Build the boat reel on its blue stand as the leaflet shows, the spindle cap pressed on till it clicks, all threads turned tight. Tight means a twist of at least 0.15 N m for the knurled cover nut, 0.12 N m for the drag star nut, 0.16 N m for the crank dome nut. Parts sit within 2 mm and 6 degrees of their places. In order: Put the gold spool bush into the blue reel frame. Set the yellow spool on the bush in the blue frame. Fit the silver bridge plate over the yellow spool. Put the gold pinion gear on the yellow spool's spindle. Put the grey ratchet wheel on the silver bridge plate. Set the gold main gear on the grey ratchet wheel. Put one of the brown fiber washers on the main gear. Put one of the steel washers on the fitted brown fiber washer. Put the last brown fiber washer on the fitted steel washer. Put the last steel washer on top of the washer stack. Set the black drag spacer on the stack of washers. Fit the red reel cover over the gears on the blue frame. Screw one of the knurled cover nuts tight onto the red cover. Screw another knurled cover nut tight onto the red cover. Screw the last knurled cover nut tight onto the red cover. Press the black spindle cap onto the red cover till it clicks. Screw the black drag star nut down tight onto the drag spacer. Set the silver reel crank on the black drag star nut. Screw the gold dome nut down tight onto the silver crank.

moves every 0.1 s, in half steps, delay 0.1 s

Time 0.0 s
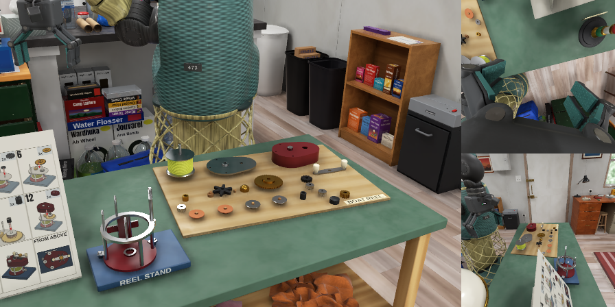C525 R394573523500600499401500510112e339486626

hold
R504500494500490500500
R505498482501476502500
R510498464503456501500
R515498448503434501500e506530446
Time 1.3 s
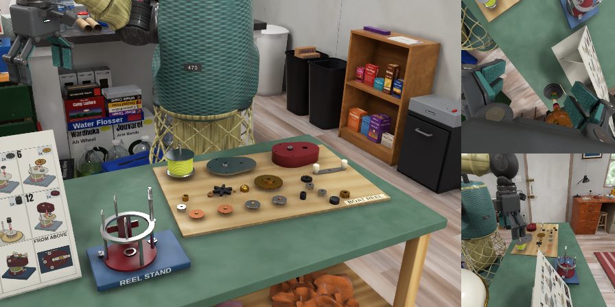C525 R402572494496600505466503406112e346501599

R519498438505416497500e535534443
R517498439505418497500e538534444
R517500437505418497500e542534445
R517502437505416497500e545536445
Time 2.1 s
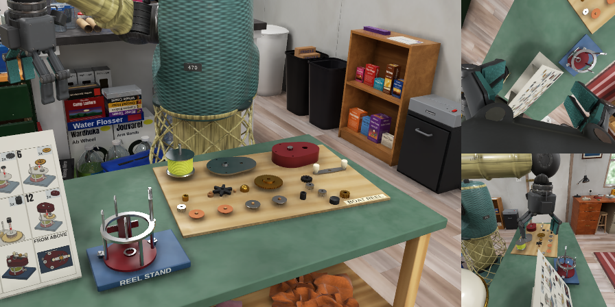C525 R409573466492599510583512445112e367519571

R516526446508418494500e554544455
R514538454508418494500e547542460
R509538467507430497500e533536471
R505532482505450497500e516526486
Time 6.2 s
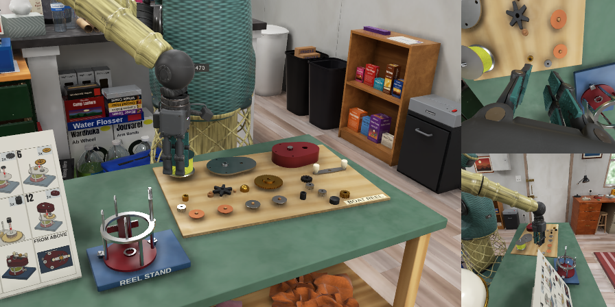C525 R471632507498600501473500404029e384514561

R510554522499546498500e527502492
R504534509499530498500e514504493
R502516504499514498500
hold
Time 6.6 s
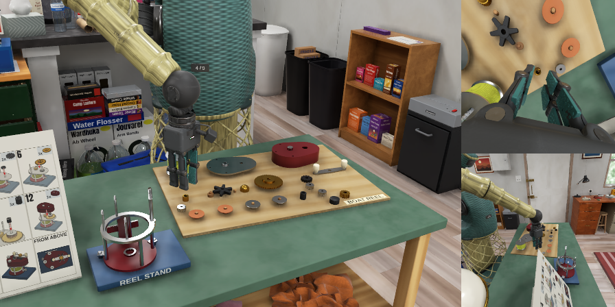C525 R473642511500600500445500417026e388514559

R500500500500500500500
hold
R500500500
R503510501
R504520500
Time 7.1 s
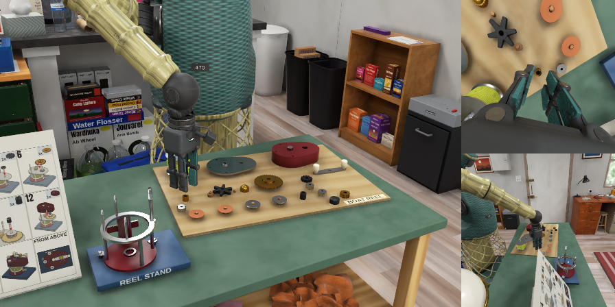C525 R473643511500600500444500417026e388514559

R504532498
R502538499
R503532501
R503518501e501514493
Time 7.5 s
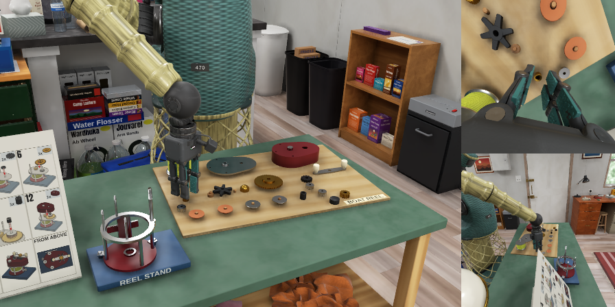C525 R474649510500600500444500417026e391517557

R500506500
hold
hold
R503500501500500500474
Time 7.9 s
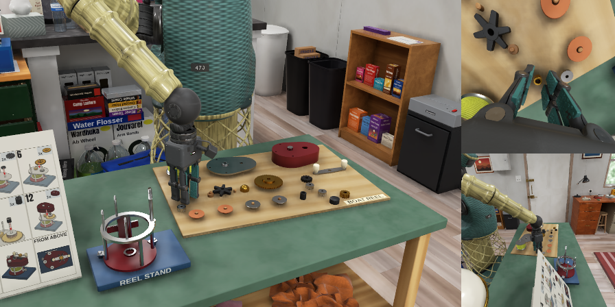C525 R474651510500600500444500417026e391519556

hold
hold
hold
hold
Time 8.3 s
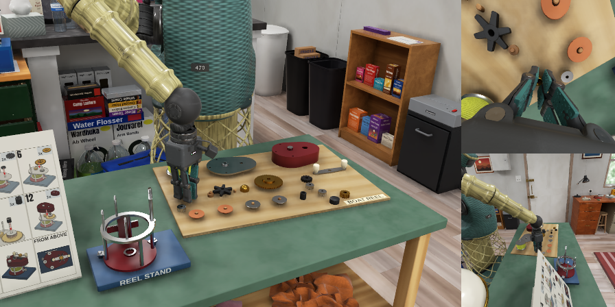C525 R474651510500600500444500417010e391519556

hold
hold
hold
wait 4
R501486502
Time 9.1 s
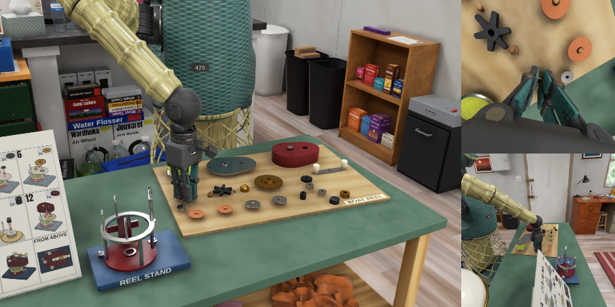C525 R474651510500600500444500417010e391519556

R500468500500502500500
R498442490500516500500
R492424479500534500500e491460524
R486414460501546502500e490460525
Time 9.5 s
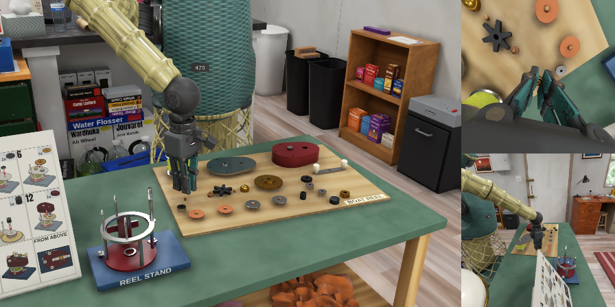C525 R473640508501600500434500425010e389513560

R480414443501552502500e493466523
R474420431500554500500
R471428425500554500500
R470430419500556500500
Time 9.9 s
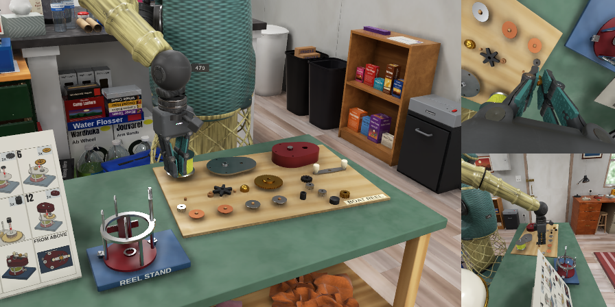C525 R468623495500600500410500456010e389506564

R471434416501556502500e514488502
R469436415501554502500e517494499
R469438415498554501500e521496497
R468440413498554501500e526500494
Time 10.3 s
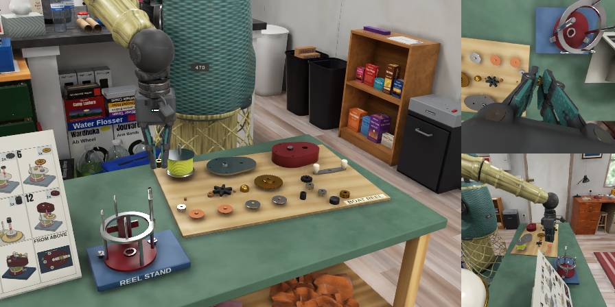C525 R462611479500600501400500490010e391505564

R467444412498554501500e532506487
R465456408498554501500e536518478
R464472406499554503500e540530472
R470506417498550501500
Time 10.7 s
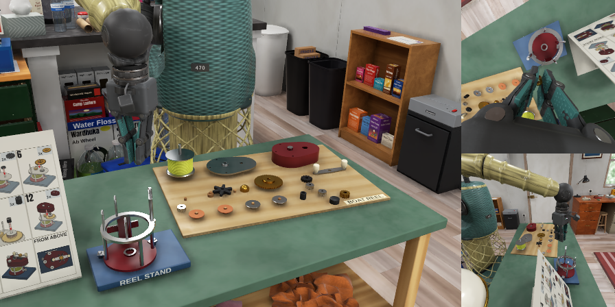C525 R454600460501600501405500531010e397507561

R476538436498546501500
R487548464498534501500
R496536486498520501500
R501518502498508501500
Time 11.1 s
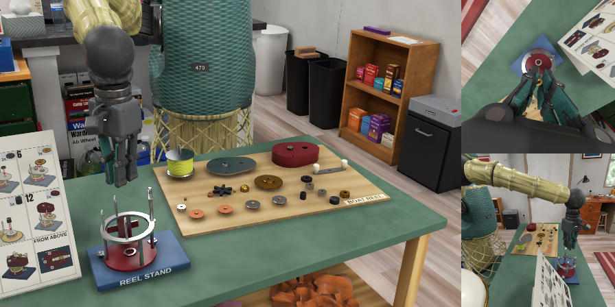C525 R450606448500600501418500557010e404515555

hold
hold
R500502500
hold
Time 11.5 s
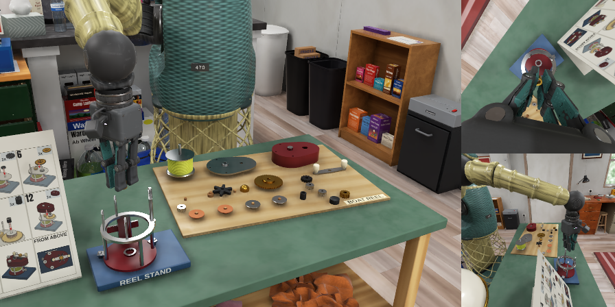C525 R450607448500600500419500559010e405516555

hold
R503510505
R502524508
R502546508498500501500
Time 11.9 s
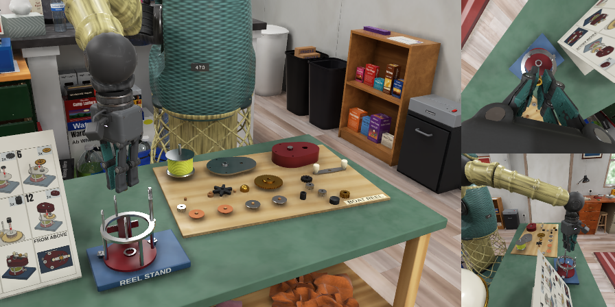C525 R450610449500600500419500559010e404516555

R500562504e493524490
R501570502
R501572497
R500572500
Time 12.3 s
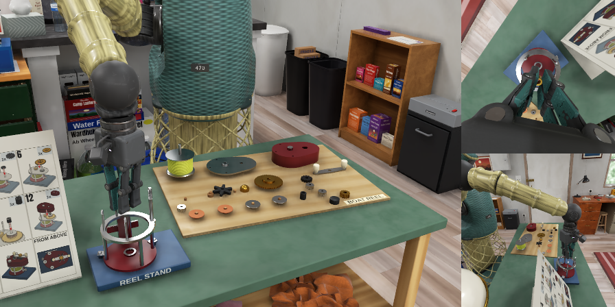C525 R450622449500600499419500559010e404520553

R503572501
R501572502
R500568500e499538485
R500552500
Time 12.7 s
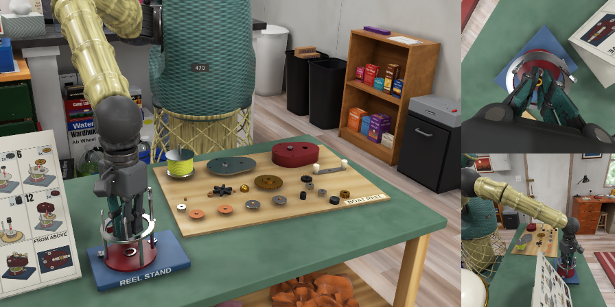C525 R450638449500600499419500559010e406528549

R500532500
R500514500
hold
hold
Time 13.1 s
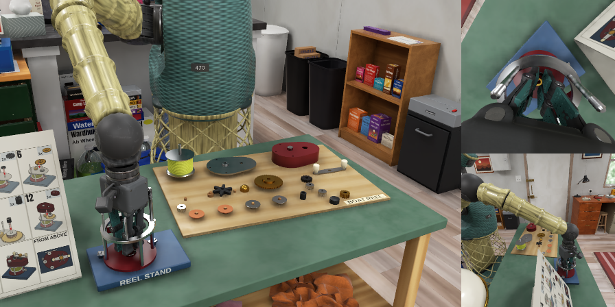C525 R450645449500600499419500559010e406532548

hold
R501500502
R502502504502502499500
R501504502
R500506500
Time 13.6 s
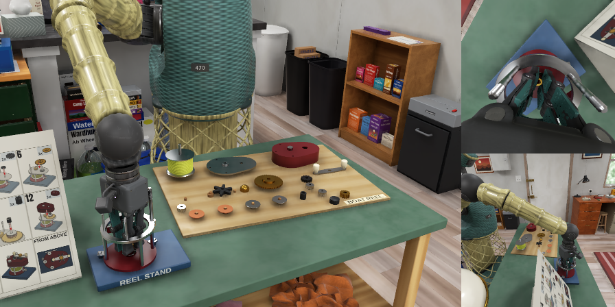C525 R450645450500600500420500560010e405533548

R503506501
R503504501
R500504500
R500506500
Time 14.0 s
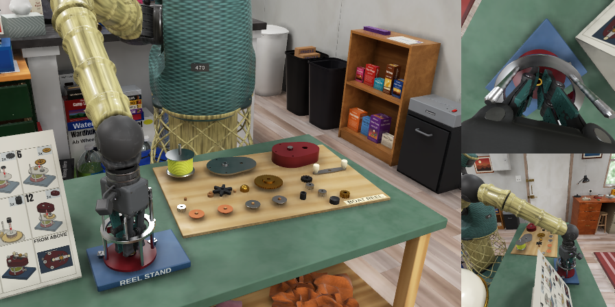C525 R450646450500600500420500560010e406533547

R500508500
R500510500
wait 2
R498508501
R498502501
R498498501
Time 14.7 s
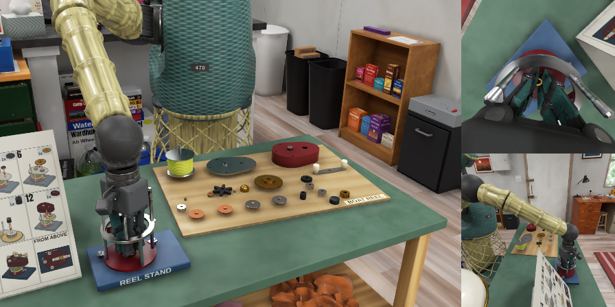C525 R450646450501600500420501560010e406533547

R498496501
hold
R501498502
R501502502
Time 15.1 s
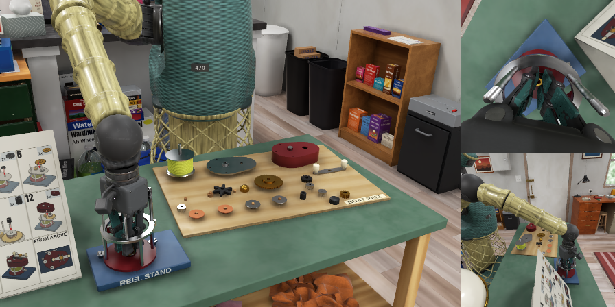C525 R450645450500600500420500560010e406533547

R500502500
R500502500
R500504500
hold
